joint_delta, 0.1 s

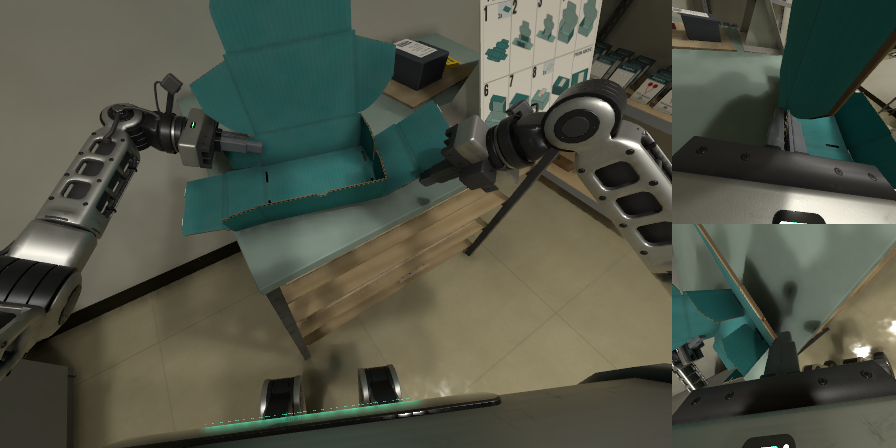R joints 19 50 -12 125 68 -81 61, 428 -205 66, 41 46 -79, -23 -78 -58, 0. L joints 45 25 -26 64 -71 82 -78, 544 102 73, 2 -96 -26, -100 -2 0, 3. Torso joints 345. Base. Head -6 54. Camera 113 -8 388, 58 -6 -81, -10 -99 0

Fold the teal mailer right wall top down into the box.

R597469400556379438549501 L507503482494484509497497
